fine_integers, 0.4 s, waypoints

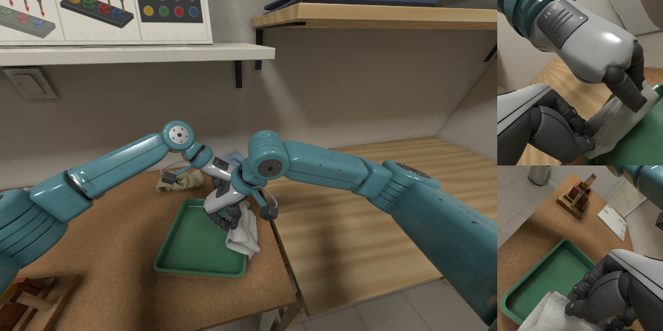R 441 -15 129, -3 -10 -99, 29 95 -10, 0, tips 15 34 125, 21 48 125, 6 48 126. L 524 -41 129, -3 -10 -99, 28 95 -11, 0, tips 15 -33 124, 21 -45 124, 5 -44 124. Base. Head -12 38. Camera 203 -18 499, 77 -16 -62, -21 -98 0
44095,-1545,12893,-4537,-30887,1615,0,1467,3397,12532,2063,4815,12492,621,4812,12607,52352,-4071,12896,-4517,-30894,1629,0,1533,-3264,12370,2093,-4535,12395,455,-4350,12395,0,0,0,-2092,6642

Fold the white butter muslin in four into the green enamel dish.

44718,1390,10893,-4546,-30890,1638,0,1870,6795,10989,1875,2793,11457,483,3667,11946,53465,-1240,10896,-4518,-30883,1667,0,1801,-6006,11257,1829,-2774,11528,533,-3720,11971,-1,3,0,-2118,6643
